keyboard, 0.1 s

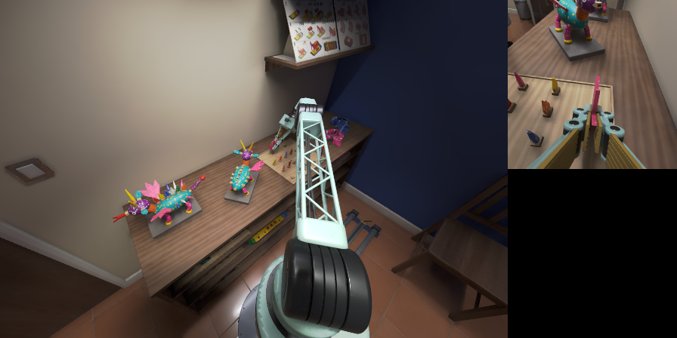R 149 764 1016, -55 70 -45, -64 0 77, 5. Camera 832, 0 70 71, 100 0 0

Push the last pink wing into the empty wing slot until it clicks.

> a6 r5 w1 e3 x5
